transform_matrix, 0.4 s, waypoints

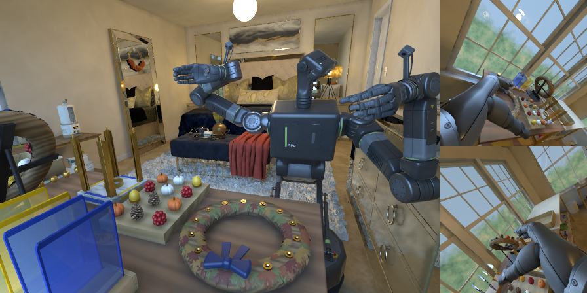R 430 -382 398, 98 2 -18, 5 -99 15, 96, tips 15 -12 123, 21 106 124, 4 106 125, -13 107 122, -28 104 102. L 502 107 299, 6 -97 -24, -100 -5 -5, 96, tips 15 12 123, 21 -106 124, 4 -106 125, -13 -107 122, -28 -104 102. Base. Camera 1165 -8 357, -90 -34 -27, -34 94 -4
right matrix: 0.177 0.051 0.983 0.430 0.161 -0.987 0.022 -0.382 0.971 0.154 -0.183 0.398; gripper: 0.096; thumb: 0.015 -0.012 0.123; index: 0.021 0.106 0.124; middle: 0.004 0.106 0.125; ring: -0.013 0.107 0.122; little: -0.028 0.104 0.102
left matrix: -0.041 -0.997 0.061 0.502 -0.247 -0.049 -0.968 0.107 0.968 -0.054 -0.245 0.299; gripper: 0.096; thumb: 0.015 0.012 0.123; index: 0.021 -0.106 0.124; middle: 0.004 -0.106 0.125; ring: -0.013 -0.107 0.122; little: -0.028 -0.104 0.102
base: 0.000 0.000 0.000

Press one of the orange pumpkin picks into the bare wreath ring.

right matrix: 0.176 0.052 0.983 0.430 0.161 -0.987 0.023 -0.383 0.971 0.154 -0.182 0.397
left matrix: -0.031 -0.999 -0.027 0.619 -0.652 0.040 -0.758 0.005 0.758 -0.006 -0.652 0.361
